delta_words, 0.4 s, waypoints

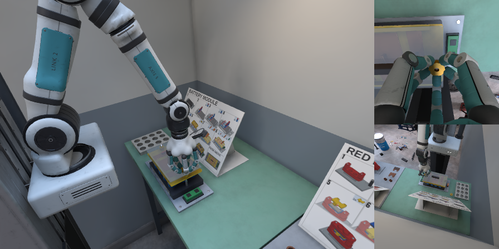R -62 530 605, 0 100 0, -43 0 -91, 24, tips 0 -20 147, 19 -6 147, 12 16 147, -12 17 146, -19 -6 146. Base. Camera 656, -5 49 87, 100 10 0

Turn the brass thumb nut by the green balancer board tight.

R right 0 cw 32 close 15t500513494i483505491m489486491r509487492l516505491 B500500500
